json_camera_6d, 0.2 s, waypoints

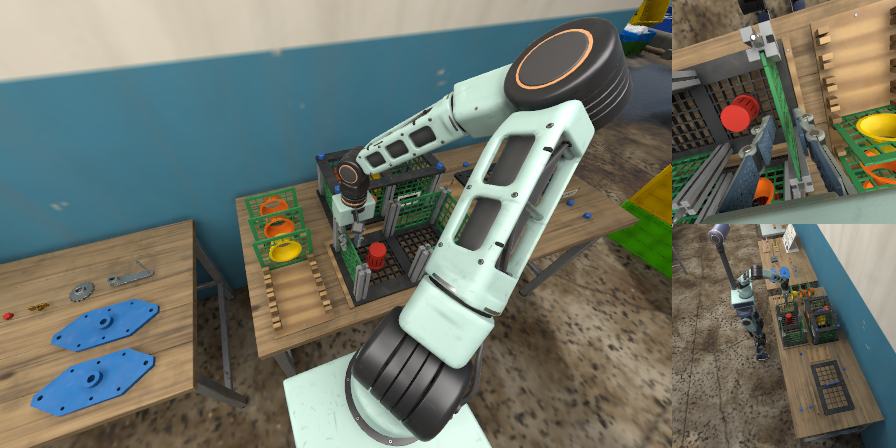R 44 54 786, 0 64 77, -94 25 -21, 30. Base. Head -20 50. Camera 820, 0 -64 -77
{"arm": {"position": [0.044, 0.054, 0.786], "rotation": [0.331, 0.724, -0.606, -0.944, 0.255, -0.211], "gripper": 0.030}, "base": [0.000, 0.000, 0.000], "head": [-0.349, 0.874]}

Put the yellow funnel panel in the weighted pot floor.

{"arm": {"position": [0.044, 0.043, 0.773], "rotation": [0.331, 0.723, -0.606, -0.944, 0.255, -0.211], "gripper": 0.030}, "base": [0.000, 0.000, 0.000], "head": [-0.348, 0.874]}
